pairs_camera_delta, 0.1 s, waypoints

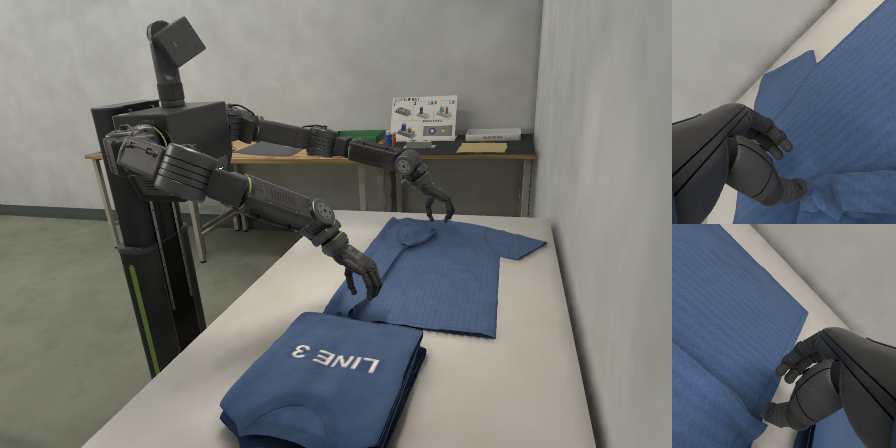R 62 153 1065, 8 94 34, 94 4 -34, 30, tips 13 18 105, 17 60 105, 3 61 105, -11 61 102, -23 62 92. L 324 -18 1472, 7 94 34, -94 -5 33, 30, tips 13 -18 105, 18 -61 105, 3 -61 105, -10 -61 102, -23 -62 92. Base. Camera 583, -8 -94 -34

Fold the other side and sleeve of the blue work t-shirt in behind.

R: position x=+0 y=-3 z=-1 rotation rx=+0.3 ry=-0.1 rz=+0.3 grip=+1 thumb thumb_x=+0 thumb_y=-1 thumb_z=+0 index index_x=+0 index_y=+0 index_z=+0 middle middle_x=-1 middle_y=+1 middle_z=+0 ring ring_x=+0 ring_y=+0 ring_z=+0 little little_x=+0 little_y=+0 little_z=+0 | L: position x=+1 y=-3 z=-2 rotation rx=+0.2 ry=+0.3 rz=+0.1 grip=+1 thumb thumb_x=+0 thumb_y=+0 thumb_z=+0 index index_x=+0 index_y=-1 index_z=+0 middle middle_x=+0 middle_y=+0 middle_z=+0 ring ring_x=+0 ring_y=+0 ring_z=+0 little little_x=+0 little_y=+0 little_z=+0 | base forward=+0 left=+0 turn_left=+0.0
